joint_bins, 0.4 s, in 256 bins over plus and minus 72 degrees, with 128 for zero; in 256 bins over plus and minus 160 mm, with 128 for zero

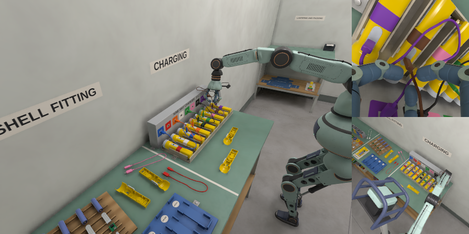R joints -11 62 37 13 74 -90, 652 188 91, -6 24 -97, -11 96 24, 21, tips 0 -19 133, 15 9 132, -17 11 132. Torso joints 268. Base. Camera 185 1211 679, 52 -67 -53, -81 -59 -4

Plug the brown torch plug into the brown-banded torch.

121 110 144 108 131 115 19 128 128 128 129 129 129 129 127 129 128 128 128 128
